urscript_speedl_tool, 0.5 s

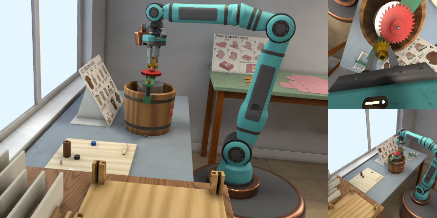R -26 330 1728, 0 100 -1, -73 -1 -68, 29. Base. Camera 645, 2 31 95, 100 -8 0

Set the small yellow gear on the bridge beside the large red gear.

speedl(in_tool([0.000, 0.000, 0.026, 0.00, 0.00, 0.00]), a=5)
rq_move(210)
set_base([0.000, 0.000, 0.000])
